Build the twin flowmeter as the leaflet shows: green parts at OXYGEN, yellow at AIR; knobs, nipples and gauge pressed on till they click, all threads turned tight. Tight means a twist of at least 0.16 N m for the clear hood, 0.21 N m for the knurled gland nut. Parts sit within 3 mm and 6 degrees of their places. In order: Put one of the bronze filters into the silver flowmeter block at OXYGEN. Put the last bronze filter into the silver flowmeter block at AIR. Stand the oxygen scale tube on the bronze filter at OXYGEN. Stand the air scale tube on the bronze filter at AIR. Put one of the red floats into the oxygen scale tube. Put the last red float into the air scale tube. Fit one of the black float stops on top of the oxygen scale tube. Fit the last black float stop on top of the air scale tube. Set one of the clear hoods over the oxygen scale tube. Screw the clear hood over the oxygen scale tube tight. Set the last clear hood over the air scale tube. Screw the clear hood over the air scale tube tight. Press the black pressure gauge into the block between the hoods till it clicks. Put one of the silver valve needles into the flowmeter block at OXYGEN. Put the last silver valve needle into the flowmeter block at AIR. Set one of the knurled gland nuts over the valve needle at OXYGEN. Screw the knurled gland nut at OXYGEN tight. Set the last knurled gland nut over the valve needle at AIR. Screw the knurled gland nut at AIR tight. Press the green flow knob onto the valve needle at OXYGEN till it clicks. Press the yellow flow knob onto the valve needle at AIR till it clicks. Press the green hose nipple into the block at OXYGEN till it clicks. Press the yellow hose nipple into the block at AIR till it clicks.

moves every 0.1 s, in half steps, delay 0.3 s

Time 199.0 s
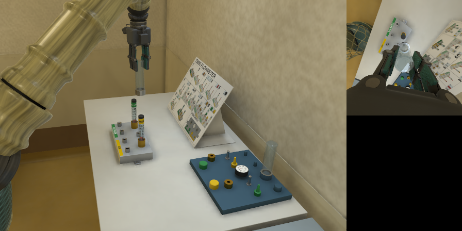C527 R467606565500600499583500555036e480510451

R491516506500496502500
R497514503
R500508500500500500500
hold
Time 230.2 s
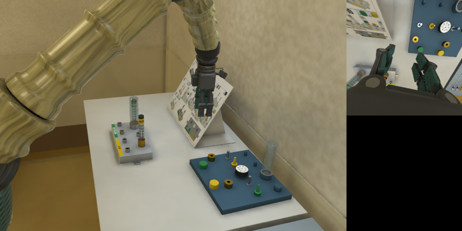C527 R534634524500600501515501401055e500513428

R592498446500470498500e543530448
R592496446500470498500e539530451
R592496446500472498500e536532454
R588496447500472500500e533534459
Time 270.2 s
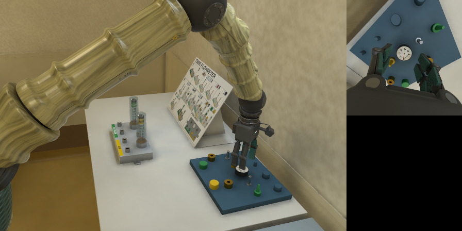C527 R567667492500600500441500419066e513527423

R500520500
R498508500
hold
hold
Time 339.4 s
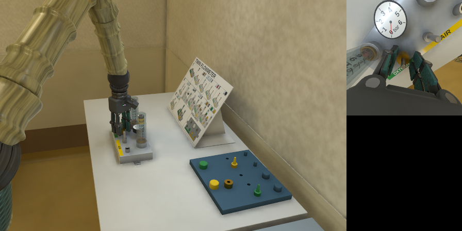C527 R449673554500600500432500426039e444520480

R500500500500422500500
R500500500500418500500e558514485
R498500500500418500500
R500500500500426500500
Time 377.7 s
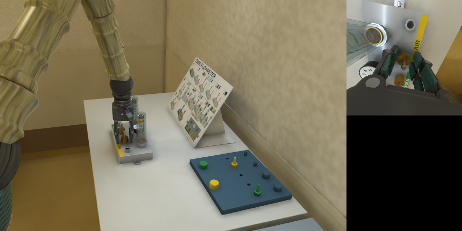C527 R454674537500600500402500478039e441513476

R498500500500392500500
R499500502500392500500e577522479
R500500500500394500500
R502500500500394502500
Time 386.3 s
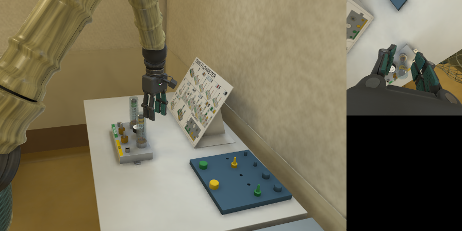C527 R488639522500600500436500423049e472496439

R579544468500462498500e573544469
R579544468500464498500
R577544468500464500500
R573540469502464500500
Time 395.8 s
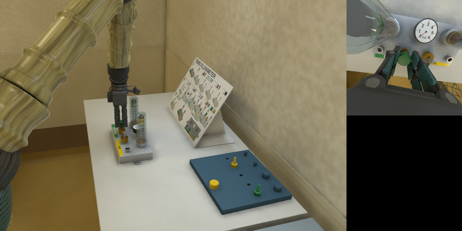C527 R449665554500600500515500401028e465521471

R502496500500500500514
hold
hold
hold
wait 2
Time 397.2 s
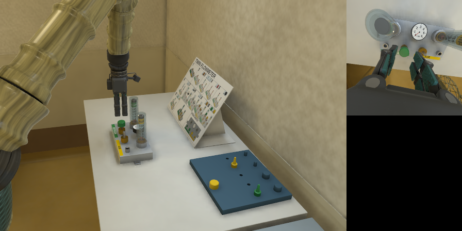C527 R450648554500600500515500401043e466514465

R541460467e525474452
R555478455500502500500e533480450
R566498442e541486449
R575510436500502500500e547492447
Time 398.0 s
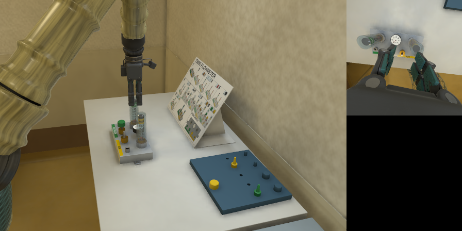C527 R468632537500600500513500401050e476502443

R578518433e542502446
R578518433500502498500e542504444
R578518433500504498500e540506445
R576516433e538508445
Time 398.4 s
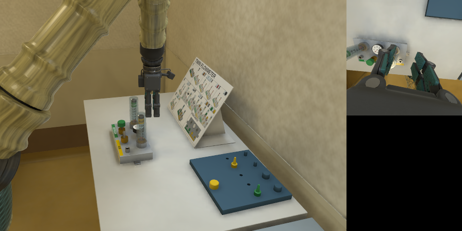C527 R486636522499600500511500401050e486502431

R578516433e537510443
R578518433500502500500e537512443
R578518433e535514444
R576518433498504499500e533514444
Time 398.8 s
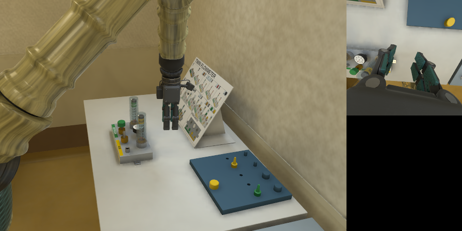C527 R503640507500600500510500400050e496503418

R576518433
R575518438
R566522444500502500500e528520454
R556528451e526522465
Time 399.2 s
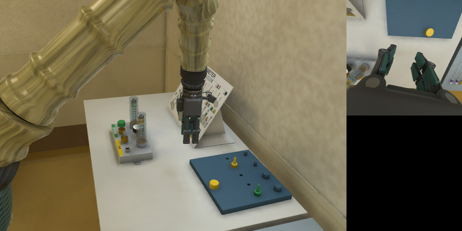C527 R520644492500600500507500400050e504506405

R544534462500502498500e522522480
R532540473
R524550480
R518556483
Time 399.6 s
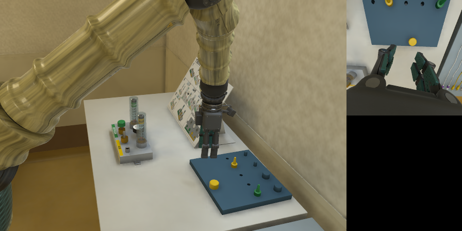C527 R534650479499600500506500400050e510511394

R512552489e518528514
R507544494
R501532498
R498518500
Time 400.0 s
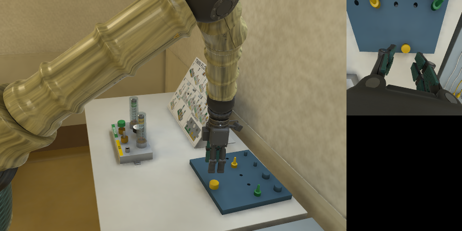C527 R539661475500600500506500400050e514516395

R498508500
hold
R500498500
hold
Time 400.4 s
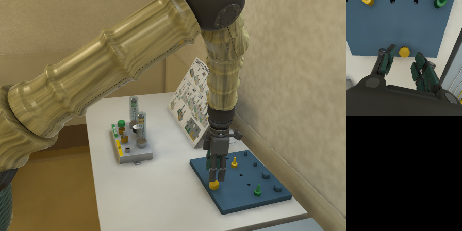C527 R540668474500600500506500400050e517520397

hold
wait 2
R500516500
R500534500
R500542502
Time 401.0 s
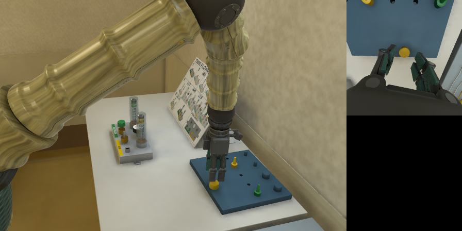C527 R540668474500600500506500400050e517520397

R500540502e512526516
R500528500e511522510
R500518498
R498508500
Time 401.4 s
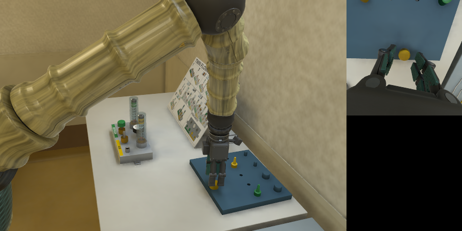C527 R540674474500600500506500400050e518523401

hold
hold
R500498498500502500471
hold
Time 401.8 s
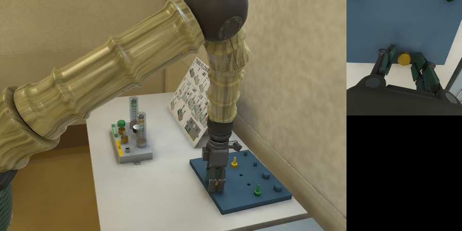C527 R540678474500600500506500400050e519526403

hold
hold
hold
hold
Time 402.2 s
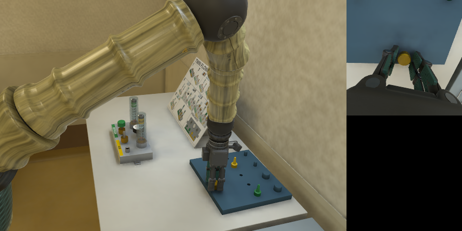C527 R540678474500600500505500400029e519526403

R498480500
R498458500
R497436503
R489426507e485466467
R475434517e483468480
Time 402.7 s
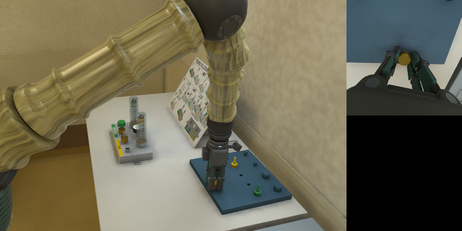C527 R540677474500600500505500400029e519525402

R460450529
R439460544
R421462557e465468542
R414464559
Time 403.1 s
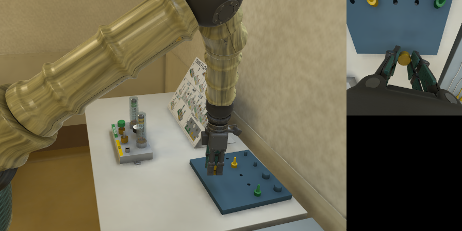C527 R538663476500600500505500400029e515518397

R414466559
R414466561e462474545
R414464561
R416464558
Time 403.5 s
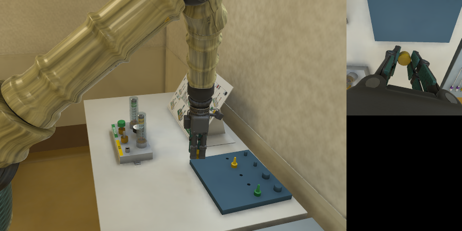C527 R522654487501600500505500400029e507510406

R414464561e459480543
R414466561
R416466558
R416466558e458486539
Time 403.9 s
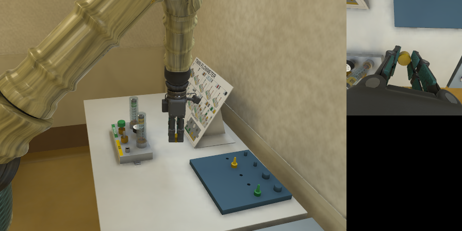C527 R504647501501600500505500400029e497504417

R414464561
R416466560
R420468557e456490540
R422478552e465498540
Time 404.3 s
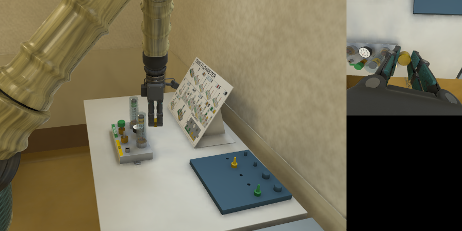C527 R485639515501600500505500400029e487499427

R432490548
R444508539
R454524532
R465546525
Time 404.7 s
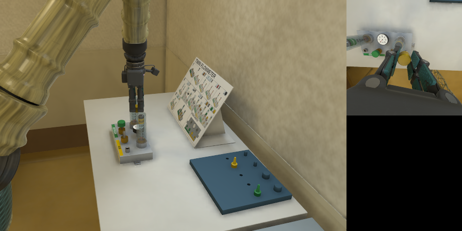C527 R467632527501600500505500400029e477497436

R472566519e490534550
R483576513
R493574506
R498562500
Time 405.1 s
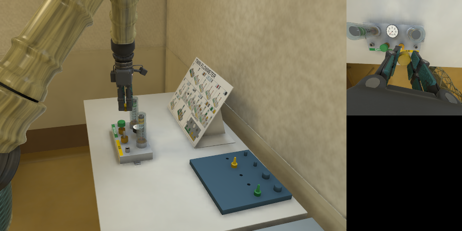C527 R457638535500600500505500400029e470500447

R500548498
R500532498
R500522500e509514510
R500510500e509510504
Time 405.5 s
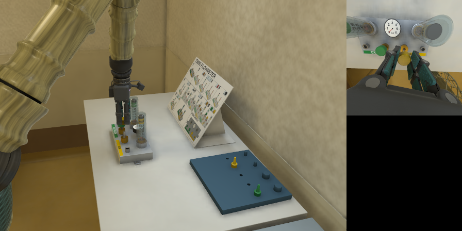C527 R455654537500600500505500400029e469508457

Re504502499
hold
hold
hold
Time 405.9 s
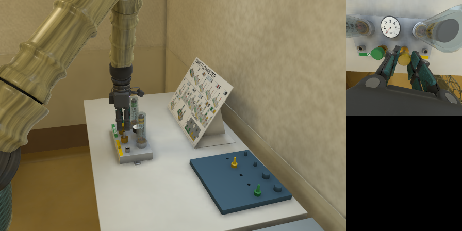C527 R455659537500600500505500400029e469511459

hold
hold
R500508500
R500518500
R500522500
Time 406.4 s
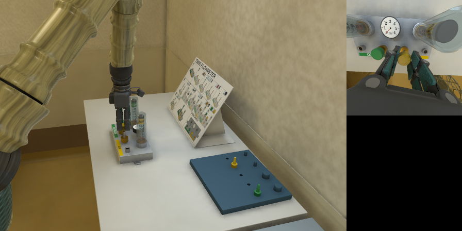C527 R455659537500600500505500400029e469511459

R500520500
R498516500
R500518500
R500510500
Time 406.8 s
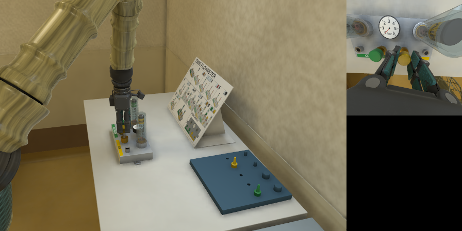C527 R455662537500600500505500400029e469512461

hold
hold
R500516500
R500526500
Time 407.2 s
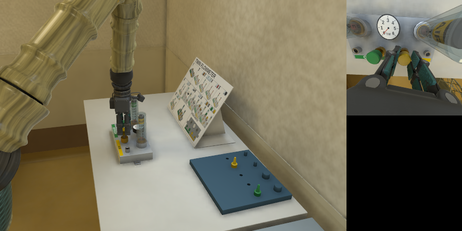C527 R455664537500600500505500400029e469513462

R500532500
R500534500
R500536500
hold
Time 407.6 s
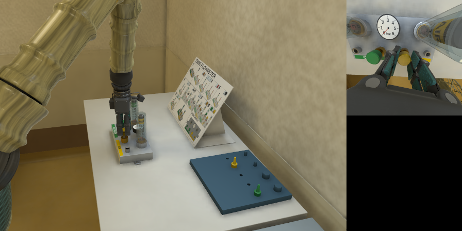C527 R455664537501600500505500400029e469514463

hold
R500522500
R500512500
R500504500
R500498500
R500496500
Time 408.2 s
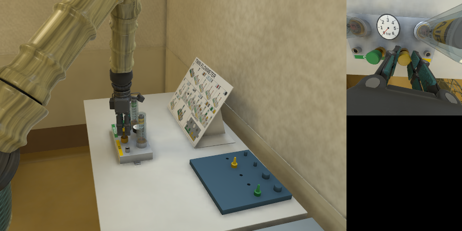C527 R455664537500600500505500400029e468514463

hold
hold
R500496500499500502513
hold
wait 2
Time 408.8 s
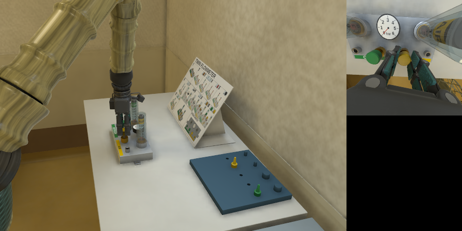C527 R455664537501600500505500400029e468513463

hold
hold
hold
R500482500
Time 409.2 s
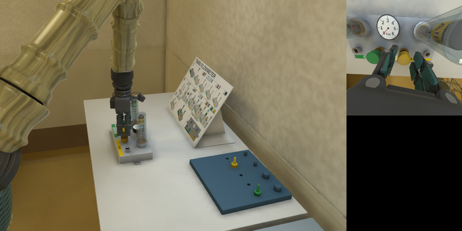C527 R455664537499600500505500400042e469513462

R498460500e503478479
R498434500e503466464
R500414498e503458454
R504404499e503456448
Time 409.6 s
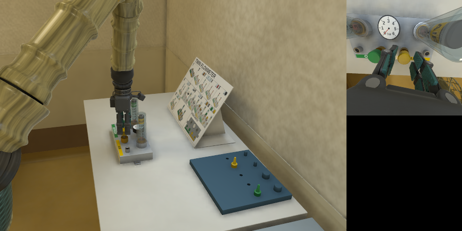C527 R455661537499600500505500400042e469513461

R505408497500500498500e505458447
R516424490
R527440485
R546462476
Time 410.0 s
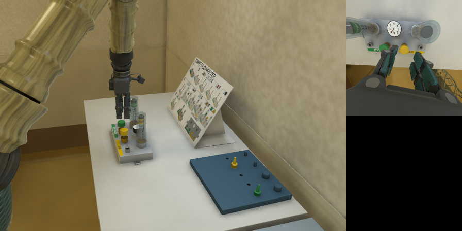C527 R455642537500600500505500400042e469504452

R562482466e540494453
R576502456e550504452
R587518451e550508454
R589522451e551512456
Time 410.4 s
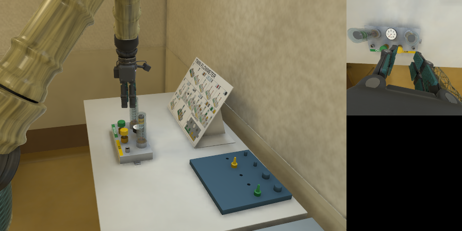C527 R463631532500600500505500400042e472497441

R588524449500500500500
R588524449
R588522449e547516455
R587520451e548518453
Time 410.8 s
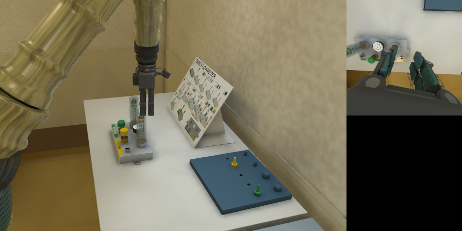C527 R482634521500600500505500400042e484499430

R588522449e545520456
R588522449e541520457
R587522451e540522455
R587522451e540524455
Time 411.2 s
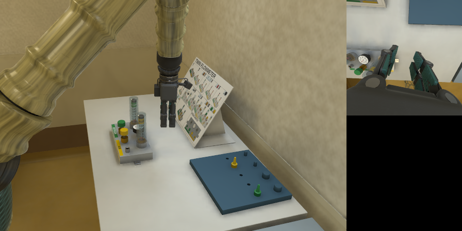C527 R501639510499600500505500400042e495503420

R588522449e538526455
R588522449e536526456
R588522449e536528456
R589522451e534530456
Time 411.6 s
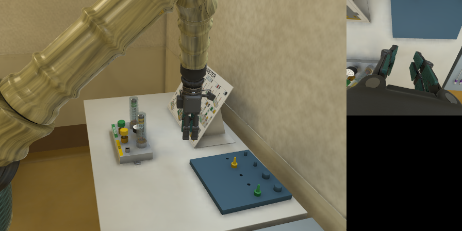C527 R520645498499600500505500400042e504508409

R587522451e533532459
R588522449e531532459
R586522449e530532462
R585520452e528534464
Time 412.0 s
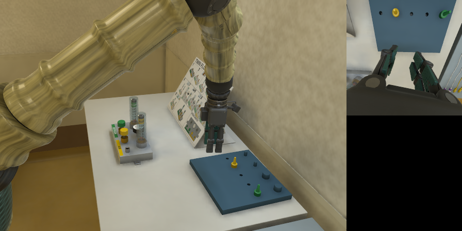C527 R540650486499600500505500400042e512515399

R581520455e527534467
R572518459e522532472
R563516464e517526477
R550512471e514522482
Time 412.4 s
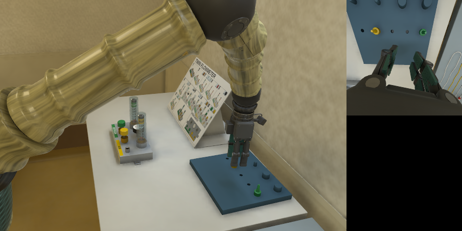C527 R559655475499600500505500400042e519523389

R540510478e511518487
R525514485e509516496
R516518492e506512500
R507518496e505510505
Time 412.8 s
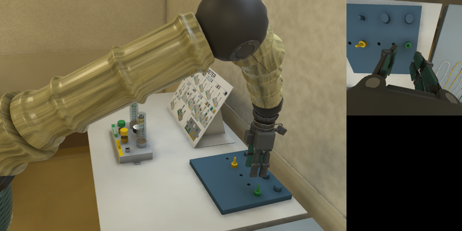C527 R572658467499600500505500400042e524529383

R502514500e503508503
R500506500
hold
hold
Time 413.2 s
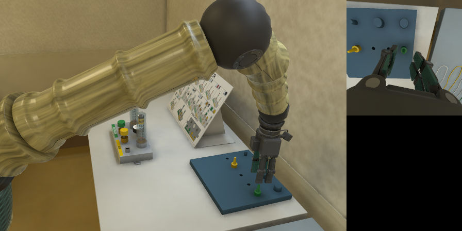C527 R576662465499600500505500400042e525532383

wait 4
R498498500
hold
hold
R496514501
R497532503
R499548502
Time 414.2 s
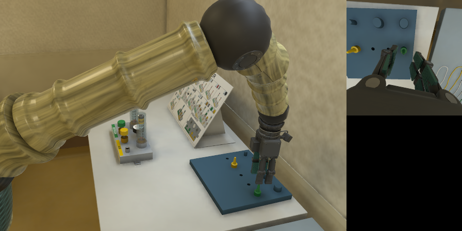C527 R576663465500600500505500400042e526533383

R499552502500498500500
R498548500e512526514
R498538500e510524508
R498526500e506516507
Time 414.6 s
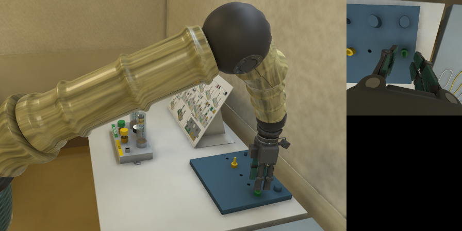C527 R576671466500600500506500400042e527536386

R498516500e503508505
R498506500e502504501
hold
hold
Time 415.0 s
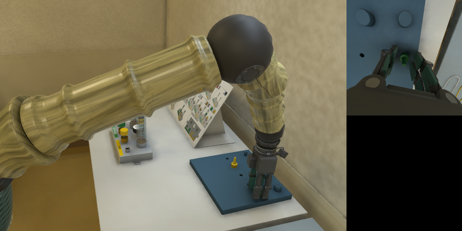C527 R576678466500600500506500400042e529541389

R498498500500500500469
hold
hold
hold
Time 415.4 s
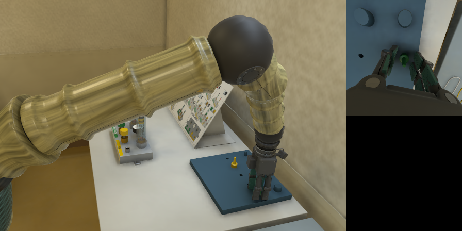C527 R576679466500600500506500400042e529541389

hold
hold
R498480500
R498458500
R498442500
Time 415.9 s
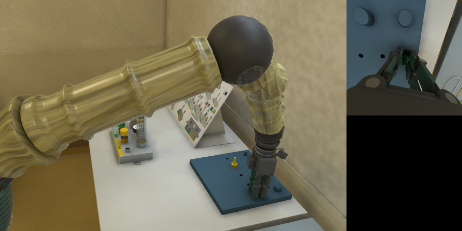C527 R575679466500600500506500400019e529541389

R495436503e487468481
R483446513500496498500e487472489
R467460525500490500500
R445470543498484500500
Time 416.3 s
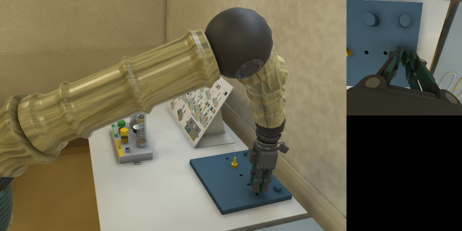C527 R575671466500600500506500400019e527537387

R426472558498480500500e482472533
R416474566500478500500e483476537
R416474567500476500500e481476538
R415474565500476500500e481478540
